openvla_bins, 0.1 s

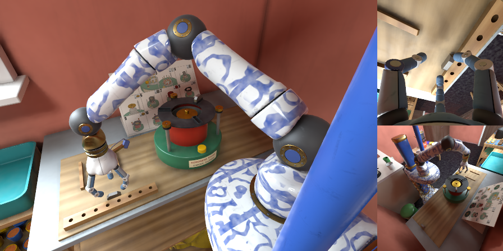R -253 194 654, 3 81 58, 37 53 -76, 62, tips 0 -39 147, 34 19 147, -34 19 146. Base. Camera 1366, -3 -81 -58

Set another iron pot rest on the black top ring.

128 132 131 128 128 128 111 128 128 128 128 128 128 128 128 128 128 128 128
